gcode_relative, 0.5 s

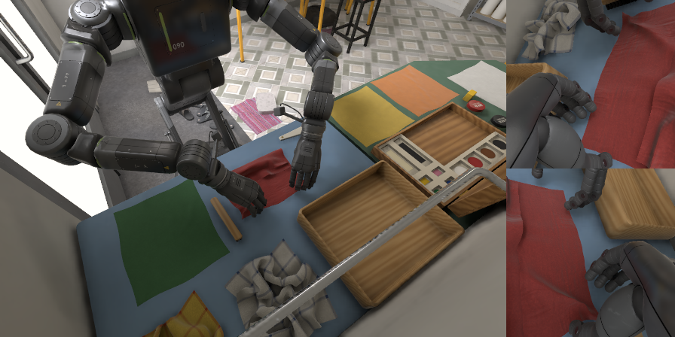R 530 -80 36, 0 0 -100, 67 74 0, 50, tips 15 14 124, 21 80 125, 4 79 125, -12 80 122, -28 79 110. L 535 100 31, -1 1 -100, -67 74 1, 52, tips 15 -13 125, 21 -80 125, 4 -80 125, -12 -81 122, -28 -83 109. Base. Camera 824 -219 663, -50 28 -82, 52 85 -2

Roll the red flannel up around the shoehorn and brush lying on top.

T1 G91 G1 X1.3 Y1.5 Z-1.2 A0.2 B0.1 C3.3 S52.3
T2 G91 G1 X0.5 Y-3.7 Z-0.7 A-0.1 B-0.4 C-3.1 S51.9
